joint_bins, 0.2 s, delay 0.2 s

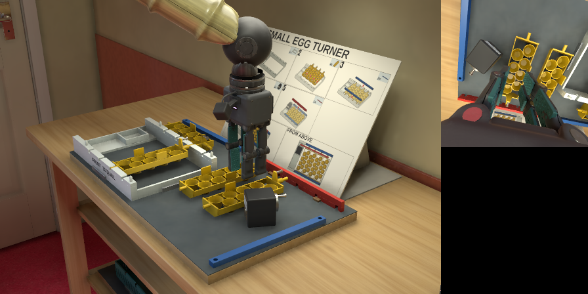R joints 132 6 -46 87 34 -58 -38, 708 -648 104, -1 0 -100, 34 94 0, 30. Torso joints 569. Camera -108 -1208 573, 73 55 -40, 60 -80 -2

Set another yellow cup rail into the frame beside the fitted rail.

128 129 128 127 128 128 128 68 128
